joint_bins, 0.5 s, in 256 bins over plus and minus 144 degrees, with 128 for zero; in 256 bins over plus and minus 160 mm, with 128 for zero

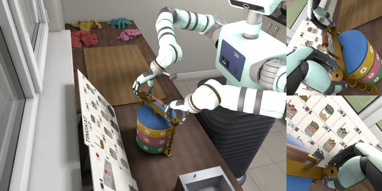R joints 114 24 -88 83 98 -94 121, 552 72 214, 0 0 -100, 99 -11 0, 24, tips 13 21 105, 19 57 106, 4 58 105. L joints 104 93 -95 118 121 -47 5, 476 246 214, 1 0 -100, -66 75 0, 23, tips 15 -21 105, 18 -57 106, 3 -55 106. Torso joints 222. Base. Camera 777 778 796, -24 -75 -62, -96 26 5

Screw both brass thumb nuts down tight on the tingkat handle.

122 133 134 132 121 138 106 110 128 124 128 128 134 128 128 132 128 132 128 125 134 108 125 163 115 128 133 128 128 122 128 128 120 128 128 128 128 128
